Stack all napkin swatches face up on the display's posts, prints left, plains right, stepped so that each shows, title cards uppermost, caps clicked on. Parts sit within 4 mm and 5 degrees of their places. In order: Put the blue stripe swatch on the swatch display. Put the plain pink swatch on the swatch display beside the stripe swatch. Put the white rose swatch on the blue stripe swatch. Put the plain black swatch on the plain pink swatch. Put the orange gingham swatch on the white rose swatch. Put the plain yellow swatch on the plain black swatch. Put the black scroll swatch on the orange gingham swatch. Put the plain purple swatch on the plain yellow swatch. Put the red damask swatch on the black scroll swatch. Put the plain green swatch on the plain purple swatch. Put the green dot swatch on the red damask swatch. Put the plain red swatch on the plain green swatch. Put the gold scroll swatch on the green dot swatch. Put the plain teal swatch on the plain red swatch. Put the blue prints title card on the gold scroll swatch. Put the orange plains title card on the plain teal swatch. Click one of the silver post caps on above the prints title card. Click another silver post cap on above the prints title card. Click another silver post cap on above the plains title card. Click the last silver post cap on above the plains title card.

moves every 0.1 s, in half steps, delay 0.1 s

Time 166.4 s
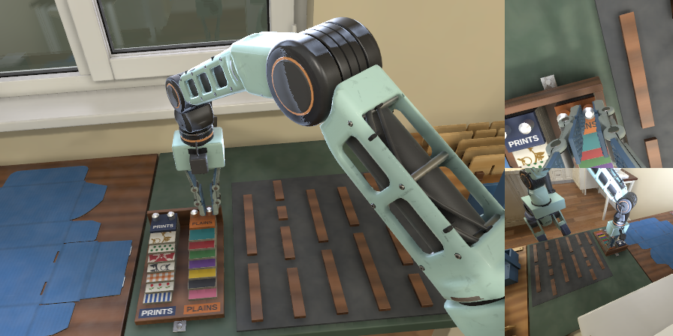C539 R469658411500600500600500507015e516551346

R500514500
hold
hold
R499504503
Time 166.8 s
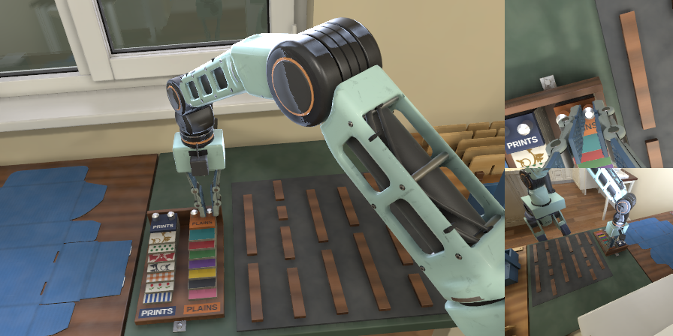C539 R469659410500600500600500507015e516551346

R499498503
R501496502
hold
hold
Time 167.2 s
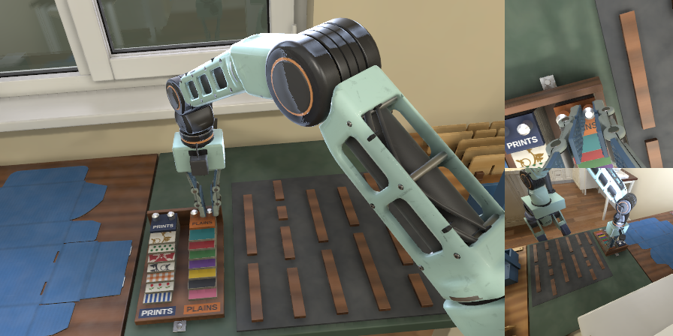C539 R469659411500600500600500507015e516551346

R499498503500500500510
R499498503500500500508
hold
R499498498
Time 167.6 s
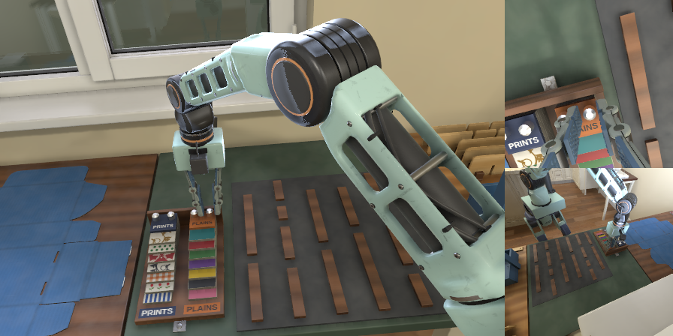C539 R469658411500600500600500507023e516551347

R501482497
R501460497
R501436496
R501418489500500500540
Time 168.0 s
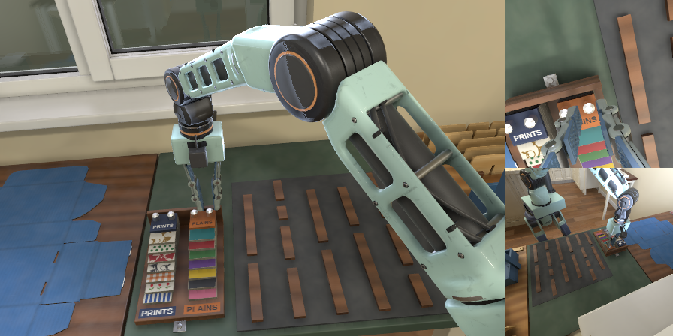C539 R469652411500600500600500507023e517549346

R502410474500500500540
R504414459500500500540
R506430444499500498533
R506450437
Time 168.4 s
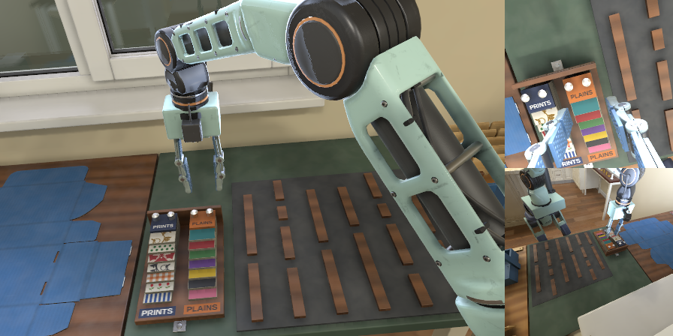C539 R469633404500600500600500507055e521539338

R504472453
R502486472
R500496487
hold
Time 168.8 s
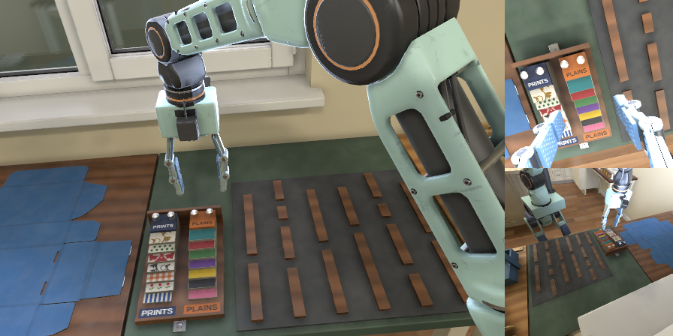C539 R470628395500600500600500507068e524532330

hold
hold
hold
hold
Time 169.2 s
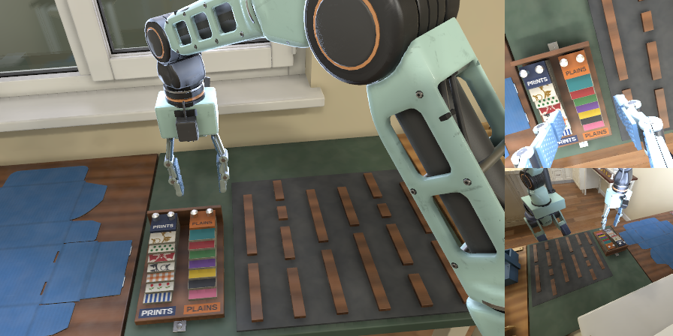C539 R470628394500600500600500507068e524531330

hold
hold
hold
hold
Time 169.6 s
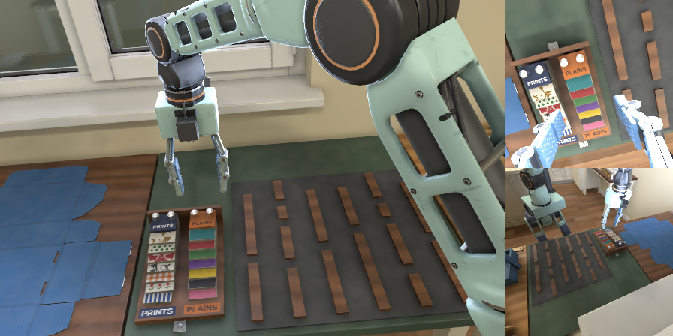C539 R470628394500600500600500507068e524532330

hold
hold
hold
hold
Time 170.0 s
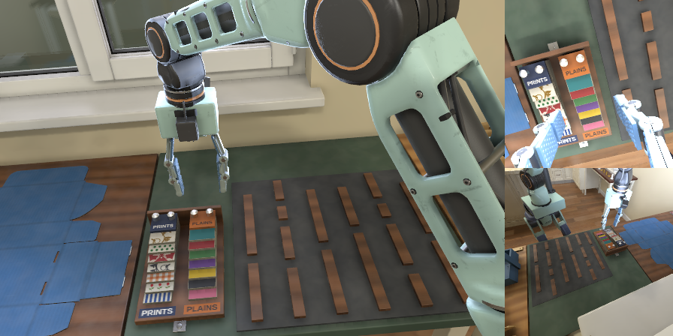C539 R470628394500600500600500507068e524532330

done
